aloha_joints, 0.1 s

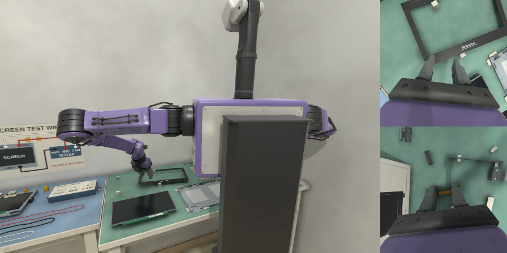R joints 73 55 71 111 17 92 99, 453 -291 17, 24 -35 -91, -82 -57 0, 37. L joints 82 108 64 128 57 43 -7, 363 400 75, 39 -16 -91, -37 -93 0, 44. Torso joints 819. Base. Camera -531 214 538, 98 -6 -21, -6 -100 1
[1.423, 1.880, 1.120, 2.234, 0.988, 0.755, -0.125, 0.47, 1.266, 0.966, 1.234, 1.938, 0.293, 1.601, 1.727, 0.40, 0.819, 0.000, 0.000, 0.000]

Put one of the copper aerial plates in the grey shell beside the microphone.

[1.423, 1.879, 1.121, 2.234, 0.988, 0.756, -0.125, 0.47, 1.266, 0.966, 1.235, 1.938, 0.294, 1.600, 1.728, 0.28, 0.819, 0.000, 0.000, 0.000]
